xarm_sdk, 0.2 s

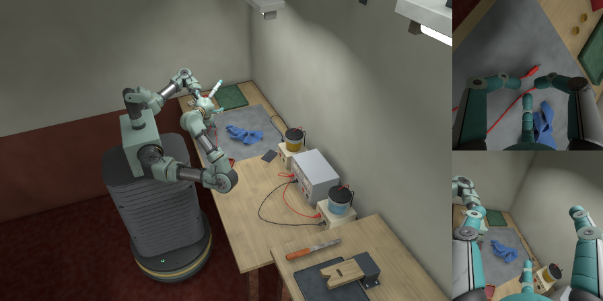R 394 -87 485, 61 79 -7, 79 -61 -1, 142, tips 0 -82 147, 71 41 147, -71 41 147. L 426 273 48, 17 50 -85, 27 81 53, 25, tips 0 20 133, 18 -10 132, -18 -10 133. Base. Camera 121 -1345 1285, 18 72 -67, 95 -31 -8
right.set_servo_cartesian([394.5, -87.1, 484.6, -170.6, -85.9, 42.9])
right.set_gripper_position(850)
right.move_thumb(0.0, -81.8, 146.7)
right.move_index(70.7, 40.8, 146.7)
right.move_middle(-70.7, 40.8, 146.7)
left.set_servo_cartesian([426.4, 272.8, 47.8, 148.1, 0.3, 161.5])
left.set_gripper_position(148)
left.move_thumb(0.0, 20.3, 132.8)
left.move_index(17.7, -10.0, 132.2)
left.move_middle(-17.7, -10.3, 132.8)
base.move(0.0, 0.0, 0.0)

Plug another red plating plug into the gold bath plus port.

left.set_servo_cartesian([433.9, 284.2, 32.6, 148.2, -0.5, 161.5])
left.set_gripper_position(149)
left.move_thumb(0.0, 20.5, 132.9)
left.move_index(17.9, -10.2, 132.3)
left.move_middle(-18.0, -10.4, 132.9)
base.move(0.0, 0.1, 0.0)
